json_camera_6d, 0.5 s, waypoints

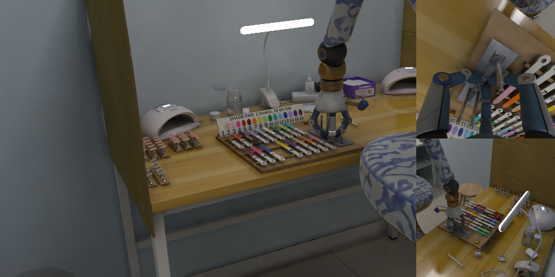R 348 -1 1320, 9 90 42, -93 23 -30, 12, tips 0 -16 133, 10 8 132, -11 8 132. Base. Camera 477, -8 -94 -33
{"arm": {"position": [0.348, -0.001, 1.320], "rotation": [0.364, 0.360, -0.859, -0.927, 0.232, -0.295], "gripper": 0.012, "thumb": [0.000, -0.016, 0.133], "index": [0.010, 0.008, 0.132], "middle": [-0.011, 0.008, 0.132]}, "base": [0.000, 0.000, 0.000]}

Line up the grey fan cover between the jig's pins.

{"arm": {"position": [0.349, 0.000, 1.320], "rotation": [0.364, 0.361, -0.859, -0.927, 0.232, -0.295], "gripper": 0.019, "thumb": [0.000, -0.019, 0.133], "index": [0.014, 0.010, 0.133], "middle": [-0.013, 0.009, 0.132]}, "base": [0.000, 0.000, 0.000]}
